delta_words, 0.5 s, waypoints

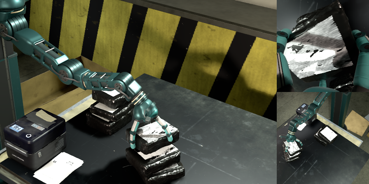R 82 937 1248, 19 97 -13, -90 23 38, 148, tips 0 -86 151, 68 40 153, -83 48 144. Camera 1909, 2 51 86, 100 -4 0

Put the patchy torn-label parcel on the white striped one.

R down 19 near 23 tipnear 1 cw 1 tipright 1 close 6t498528505i488489504m524473509
